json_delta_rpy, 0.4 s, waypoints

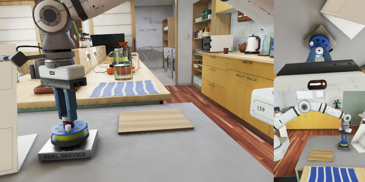R 766 1 91, 0 0 -100, 70 -71 0, 25. Base. Camera 685 478 255, -19 -95 -24, -98 20 -5

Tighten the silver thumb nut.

{"arm": {"position": {"x": 0.2, "y": 0.0, "z": -0.3}, "rotation": {"roll": 0.0, "pitch": 0.0, "yaw": -0.1}, "grip": 0.38}, "base": {"forward": 0.3, "left": 0.0, "turn_left": 0.0}}
